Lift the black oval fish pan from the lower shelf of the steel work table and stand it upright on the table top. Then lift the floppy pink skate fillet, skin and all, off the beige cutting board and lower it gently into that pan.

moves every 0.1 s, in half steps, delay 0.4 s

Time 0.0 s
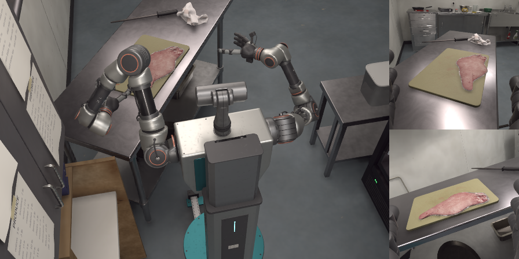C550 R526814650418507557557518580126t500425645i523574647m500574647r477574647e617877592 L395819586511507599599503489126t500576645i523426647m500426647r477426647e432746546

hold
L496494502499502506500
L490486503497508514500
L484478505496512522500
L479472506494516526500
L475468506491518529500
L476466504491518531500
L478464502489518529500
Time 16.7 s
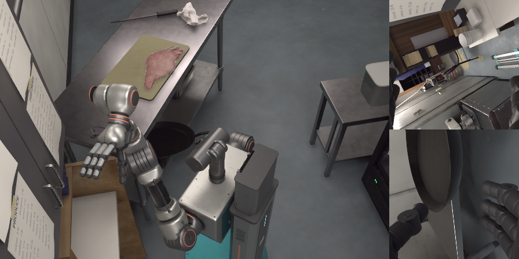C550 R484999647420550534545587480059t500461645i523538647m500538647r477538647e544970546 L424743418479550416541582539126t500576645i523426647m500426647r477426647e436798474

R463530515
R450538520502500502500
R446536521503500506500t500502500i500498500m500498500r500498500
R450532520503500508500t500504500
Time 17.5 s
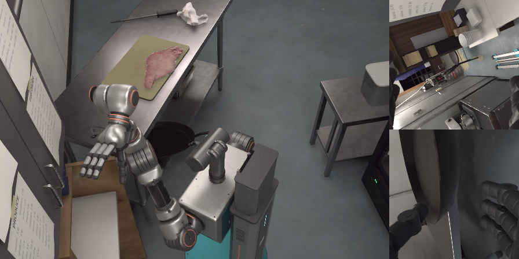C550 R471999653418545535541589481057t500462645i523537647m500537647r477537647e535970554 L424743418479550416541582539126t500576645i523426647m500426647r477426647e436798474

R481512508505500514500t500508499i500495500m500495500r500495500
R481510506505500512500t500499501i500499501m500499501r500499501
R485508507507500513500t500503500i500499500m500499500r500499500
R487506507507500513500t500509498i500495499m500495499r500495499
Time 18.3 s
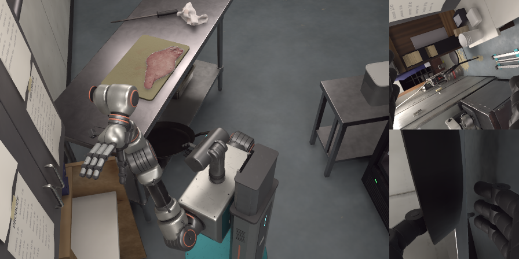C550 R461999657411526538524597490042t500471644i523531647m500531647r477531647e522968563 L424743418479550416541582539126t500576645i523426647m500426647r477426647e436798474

R492504505505500510500t500508498i500495499m500495499r500495499
Rt500501500i500499500m500499500r500499500
Rt500507498i500496499m500496499r500496499
Rt500495501i500500501m500500501r500500501
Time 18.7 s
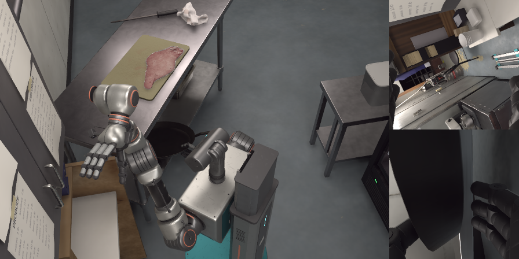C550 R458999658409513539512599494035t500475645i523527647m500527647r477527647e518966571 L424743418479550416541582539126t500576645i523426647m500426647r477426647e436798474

Rt500502501i500496500m500496500r500496500
Rt500502501
Rt500503501i500495500m500495500r500495500
Rt500504500i500495500m500495500r500495500
Rt500504500
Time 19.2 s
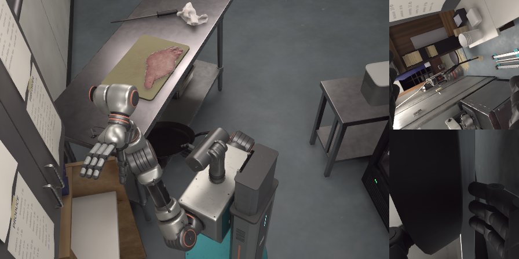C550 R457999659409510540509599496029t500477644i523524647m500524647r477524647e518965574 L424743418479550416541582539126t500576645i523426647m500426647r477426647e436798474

Rt500505500i500495500m500495500r500495500
Ri500495500m500495500r500495500
Rt500499500i500495500m500495500r500495500
Ri500495500m500495500r500495500
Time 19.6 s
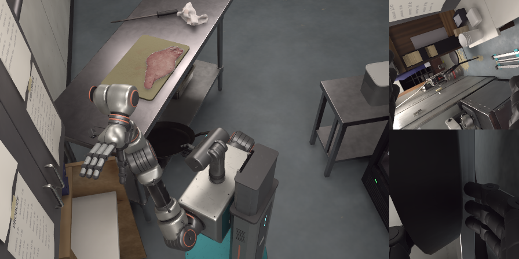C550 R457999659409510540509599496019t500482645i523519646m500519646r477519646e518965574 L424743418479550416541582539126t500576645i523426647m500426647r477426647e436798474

Rt500498500i500495500m500495500r500495500
Ri500495500m500495500r500495500
Rt500507498i500498499m500497499r500497499
Rt500519492i500492496m500492496r500492496
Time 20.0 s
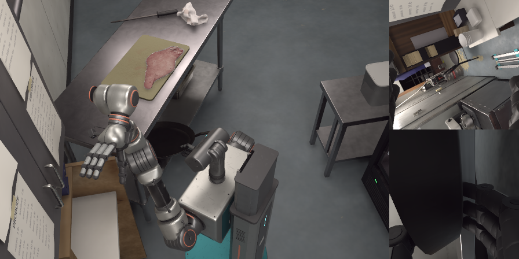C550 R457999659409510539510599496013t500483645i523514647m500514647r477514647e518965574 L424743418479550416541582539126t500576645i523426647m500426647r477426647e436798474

Rt500530484i500486493m500485493r500485493
Rt500528483i500483491m500483491r500483491
Rt500520489i500481491m500481491r500481491
Rt500517491r500481491
hold
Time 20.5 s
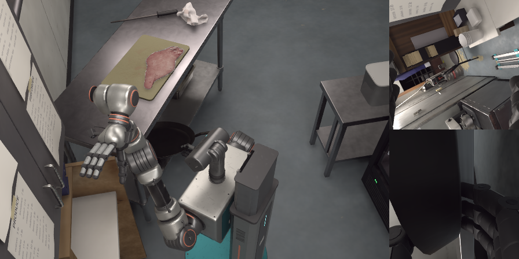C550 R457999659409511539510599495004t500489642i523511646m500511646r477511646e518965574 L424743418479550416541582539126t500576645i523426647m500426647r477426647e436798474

hold
R504484498503500508500
R506472497505500512500
R508458497509502515500t500516492m500481491r500481491
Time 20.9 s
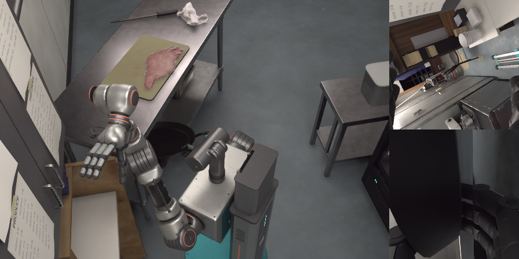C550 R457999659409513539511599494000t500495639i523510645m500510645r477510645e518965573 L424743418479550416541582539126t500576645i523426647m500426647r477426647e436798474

R508448497511500517500
R508444495510500519500
R508442495510500521500t500514494i500479491
R507448495510500521500
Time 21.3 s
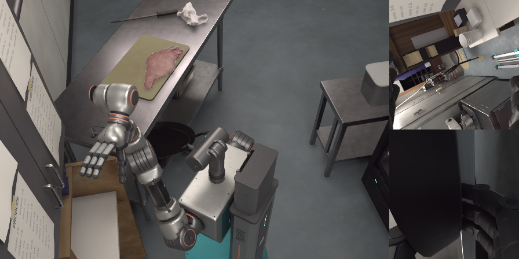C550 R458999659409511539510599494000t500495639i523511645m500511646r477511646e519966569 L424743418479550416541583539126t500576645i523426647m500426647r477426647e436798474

R506456499510500519500
R504472496509498517500
hold
Rt500513495i500478490m500478490r500479490
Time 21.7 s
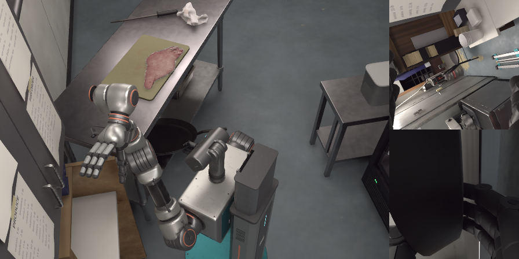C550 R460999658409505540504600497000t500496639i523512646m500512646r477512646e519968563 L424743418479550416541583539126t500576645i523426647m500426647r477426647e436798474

hold
hold
R510484495e491498507
R523478492e498500498
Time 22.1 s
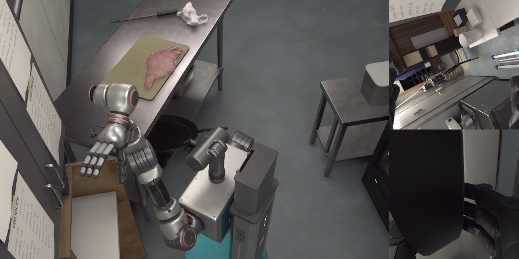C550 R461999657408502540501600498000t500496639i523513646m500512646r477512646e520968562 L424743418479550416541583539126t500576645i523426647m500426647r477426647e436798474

R535470489e511504491
R541466486507498511500e517506485
R552462482507496511500e524506482
R560458481505496510500t500512494i500477489m500478489r500478489e528506480
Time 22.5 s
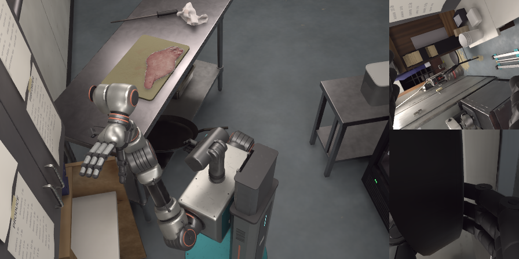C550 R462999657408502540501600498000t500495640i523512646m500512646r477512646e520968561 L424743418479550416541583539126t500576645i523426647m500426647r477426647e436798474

R566452480
R570450480507496511500
R574450478507496511500t500512495
R574450478
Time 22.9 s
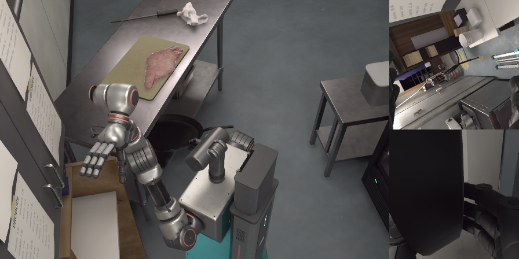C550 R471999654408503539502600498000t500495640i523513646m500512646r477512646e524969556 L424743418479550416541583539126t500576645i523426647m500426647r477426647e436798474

R572450478507496511500
R572450480e531500491
R574452480505496510500t500511496e527498490
R572452480e531496491
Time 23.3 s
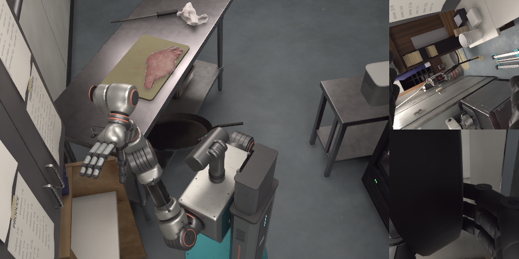C550 R488995649407505537504600497000t500495640i523512645m500512645r477511645e537970547 L424743418479550416541583539126t500576645i523426647m500426647r477426647e436798474

R574452482
R574452482
R574452484507498511500
R574450484
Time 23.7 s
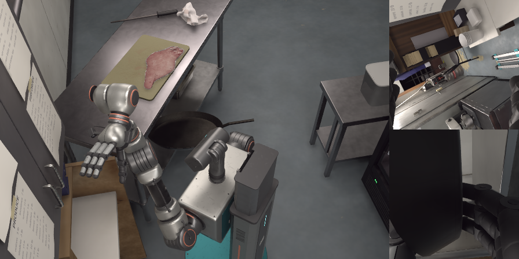C550 R505986645406506534506600496000t500495640i523512645m500512645r477511645e547969543 L424743418479550416541583539126t500576645i523426647m500426647r477426647e436798474

R573450486505500512500e526494498
R573452486
R575452489507502513500
R577452489
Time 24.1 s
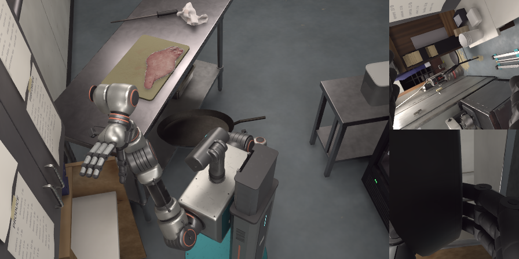C550 R521977641406507534507600497000t500494641i523512645m500511645r477511645e558967540 L424743418479550416541583539126t500576645i523426647m500426647r477426647e436798474

R575452489507502511500
R575452491505504512500
R575452493507504513500
R573454494507504513500m500477489r500477489e519492510
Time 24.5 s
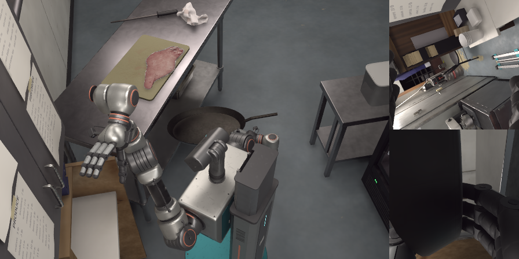C550 R538968638406508535507600496000t500494641i523512645m500511645r477511645e568964539 L424743418479550416541583539126t500576645i523426647m500426647r477426647e436798474

R567456496507504513500
R561460493507504513500
R553464495
R543468496507502511500
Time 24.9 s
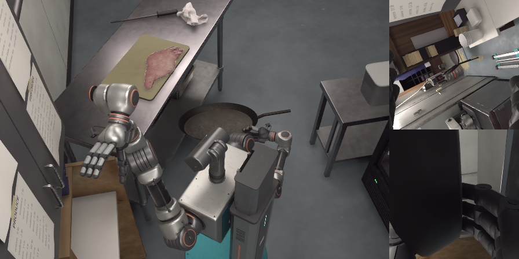C550 R555959636407508537507600496000t500494641i523512645m500511645r477511645e577960539 L424743418479550416541583539126t500576645i523426647m500426647r477426647e436798474

R532474497
R524480496507502513500
R514484497i500477489r500477488
hold
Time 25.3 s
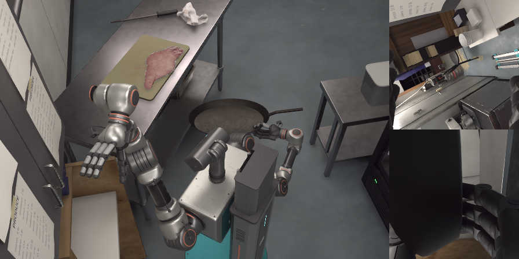C550 R567952636408508539507600496000t500494641i523512645m500511645r477511645e584956539 L424743418479550416541583539126t500576645i523426647m500426647r477426647e436798474

hold
hold
R498492500509500513500
R498492500511500517500
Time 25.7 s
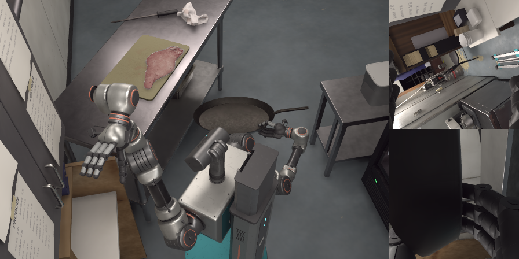C550 R572949635409507540506600496000t500494641i523512645m500511645r477511645e585955539 L424743418479550416541583539126t500576645i523426647m500426647r477426647e436798474

R498490498511500517500 L500498496
R498484498511500515500e490498505 L500492496e500490502
R500476498e493486505 L499486494e500484504
R500470498e489482509 L498478496e498478504
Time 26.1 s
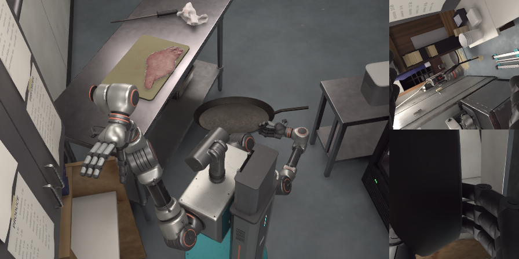C550 R572949635409506540505600496000t500494641i523511645m500511645r477511645e585955540 L424743418479550416541583539126t500576645i523426647m500426647r477426647e436798474

R498466498507500513500e487480509 L498472496e500472502
R498458500e487474509 L500466496e500466502
R500452498509500513500e487470509 L500462496e500460500
R500448498e487468509 L498456496e501456494
